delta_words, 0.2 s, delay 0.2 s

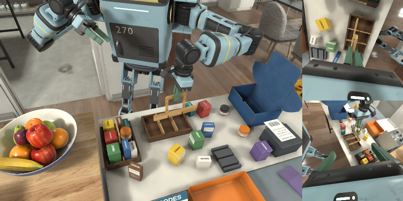R -190 393 791, 76 58 -28, -5 -38 -92, 110. L 112 568 636, -10 99 -4, -29 1 96, 4. Base. Camera 786, 1 68 73, 100 -1 0

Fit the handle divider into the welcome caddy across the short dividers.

R up 1 tipaway 0 L left 35 down 36 away 20 tipaway 0 close 4 B500500500
